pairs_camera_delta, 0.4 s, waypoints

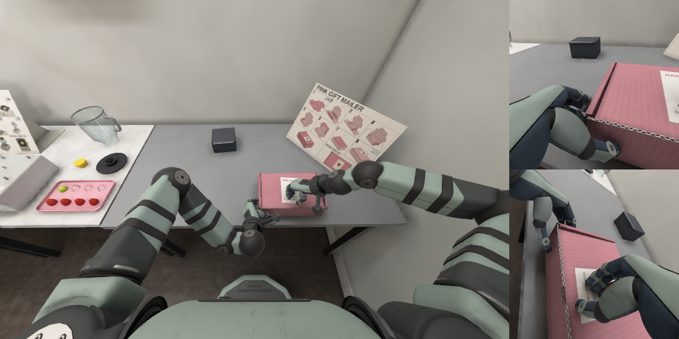R 146 111 630, -7 69 72, -70 -54 46, 21, tips 13 22 104, 18 56 105, 3 56 104, -10 57 102. L 28 146 655, 53 6 85, 66 59 -46, 55, tips 12 -4 104, 17 -74 105, 3 -71 105, -11 -67 102. Base. Head 0 52. Camera 1453, 0 -61 -79

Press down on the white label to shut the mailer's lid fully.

R: position x=+1 y=-8 z=-11 rotation rx=-0.7 ry=+0.0 rz=+0.0 grip=+3 thumb thumb_x=+0 thumb_y=+0 thumb_z=+0 index index_x=+0 index_y=+0 index_z=+0 middle middle_x=+0 middle_y=+7 middle_z=+3 ring ring_x=+0 ring_y=-1 ring_z=+1 | L: position x=-38 y=+3 z=-10 rotation rx=-0.1 ry=+0.5 rz=+1.5 grip=-5 thumb thumb_x=+1 thumb_y=-5 thumb_z=+0 index index_x=+0 index_y=+4 index_z=+0 middle middle_x=+0 middle_y=+0 middle_z=+0 ring ring_x=+0 ring_y=-5 ring_z=+0 | base forward=+0 left=+0 turn_left=+0.0
